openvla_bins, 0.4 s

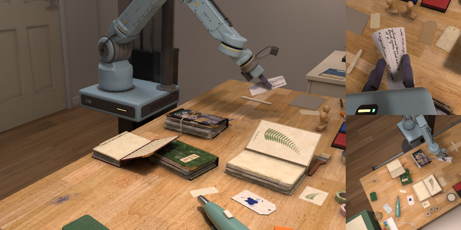R 334 -108 1308, 69 67 28, 3 36 -93, 39. Base. Camera 517, 2 -93 -36

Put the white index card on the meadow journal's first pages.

128 128 128 128 128 128 138 137 128 128
